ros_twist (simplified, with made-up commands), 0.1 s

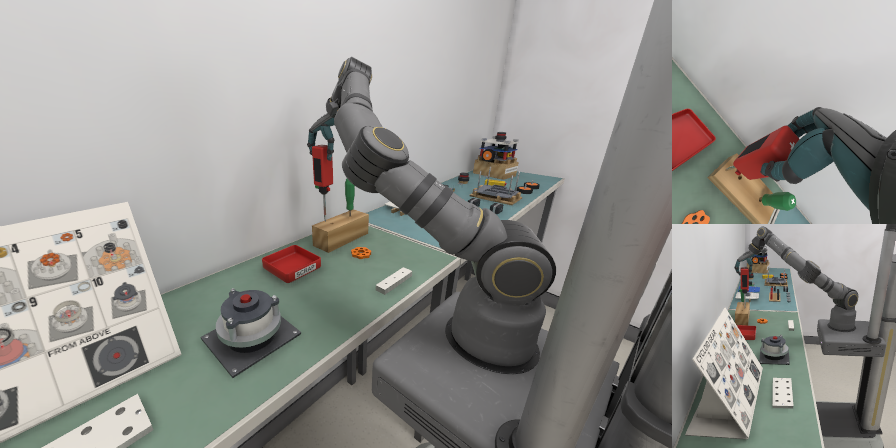R 578 -68 289, -2 -3 -100, 99 14 -3, 36, tips 15 14 105, 18 62 105, 4 62 105. Base. Camera -71 489 453, 67 -63 -39, -69 -73 -1

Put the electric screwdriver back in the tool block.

twist: {linear: {x: 0.031, y: -0.074, z: -0.026}, angular: {x: 0.01, y: 0.01, z: -0.14}}
gripper: {position: 0.020}
thumb: {thumb_x: 0.000, thumb_y: 0.000, thumb_z: 0.000}
index: {index_x: 0.000, index_y: 0.000, index_z: 0.000}
middle: {middle_x: 0.000, middle_y: 0.000, middle_z: 0.000}
cmd_vel: {linear: {x: 0.000, y: 0.000}, angular: {z: 0.00}}
